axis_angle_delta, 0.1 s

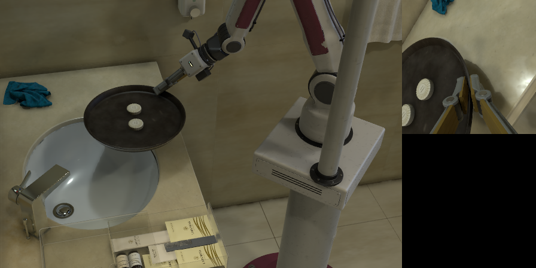R 501 131 909, 62 37 -69, 8 -91 -41, 6. Camera -396 1473 2131, 37 -66 -65, -86 -51 4

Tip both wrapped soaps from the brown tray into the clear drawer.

position: -3.8 6.9 1.2; rotation: 0.10 0.00 0.99 12.3; gripper: 0.0
